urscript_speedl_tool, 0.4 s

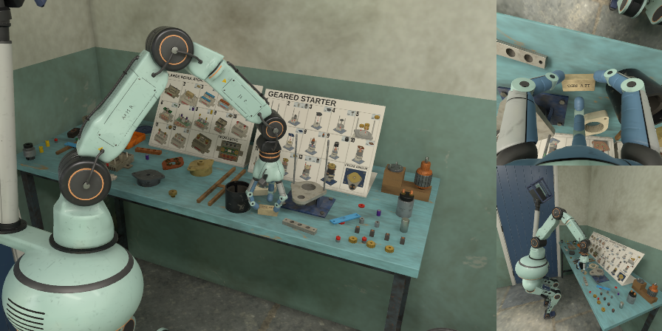R 68 742 1258, 0 100 0, -72 0 69, 52, tips 0 -34 147, 29 17 147, -29 17 147. Base. Camera 783, 1 44 90, 100 -1 0

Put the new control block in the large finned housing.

speedl(in_tool([-0.004, -0.001, 0.041, 0.00, 0.00, -0.02]), a=5)
rq_move(162)
set_thumb([0.000, 0.000, 0.000])
set_index([0.000, 0.000, 0.000])
set_middle([0.000, 0.000, 0.000])
set_base([0.000, 0.000, 0.000])
